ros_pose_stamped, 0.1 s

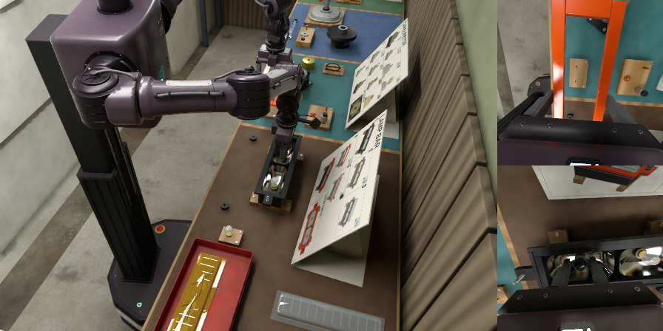R 470 75 68, 0 0 -100, -21 -98 0, 37. L 423 356 157, 0 0 -100, 98 -21 0, 97. Base. Camera 416 -850 950, -5 69 -72, 100 7 0
right_pose: {position: {x: 0.4699, y: 0.0747, z: 0.0678}, orientation: {x: 0.994, y: -0.106, z: 0.002, w: 0.001}}
right_gripper: {position: 0.0365}
left_pose: {position: {x: 0.4231, y: 0.3560, z: 0.1574}, orientation: {x: -0.779, y: -0.627, z: 0.001, w: 0.001}}
left_gripper: {position: 0.0973}
base: {forward: 0.0000, left: 0.0000, turn_left: 0.000}

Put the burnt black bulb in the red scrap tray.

right_pose: {position: {x: 0.4690, y: 0.0744, z: 0.0682}, orientation: {x: 0.994, y: -0.107, z: 0.002, w: 0.000}}
right_gripper: {position: 0.0205}
left_pose: {position: {x: 0.4230, y: 0.3558, z: 0.1579}, orientation: {x: -0.779, y: -0.627, z: 0.001, w: 0.001}}
left_gripper: {position: 0.0886}
